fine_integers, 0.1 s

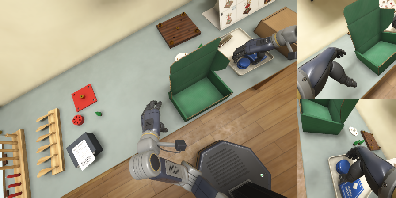R 559 -242 845, -1 1 -100, 71 71 0, 68, tips 15 6 124, 21 87 125, 4 89 125, -12 91 122, -28 91 109. L 499 263 927, 16 -34 -93, -93 26 -25, 96, tips 16 12 123, 21 -106 124, 4 -106 125, -13 -107 122, -28 -103 103. Base. Camera 362 285 1484, 39 -1 -92, -45 -87 -18
55876,-24163,84451,-11985,-28963,-45,6768,1506,565,12412,2120,8738,12503,400,8927,12527,-1209,9081,12180,-2785,9111,10858,49853,26308,92700,17816,-24329,5712,9600,1552,1201,12269,2142,-10554,12400,360,-10607,12490,-1270,-10676,12166,-2767,-10341,10275,0,0,0

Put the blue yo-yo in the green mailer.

55887,-24131,83274,-11983,-28974,-42,6014,1505,1356,12412,2120,8294,12503,397,8757,12526,-1210,8802,12180,-2774,8897,10890,49853,26313,92690,17819,-24335,5707,9600,1568,1181,12271,2170,-10494,12432,365,-10623,12526,-1266,-10694,12161,-2797,-10497,10235,-3,24,-2
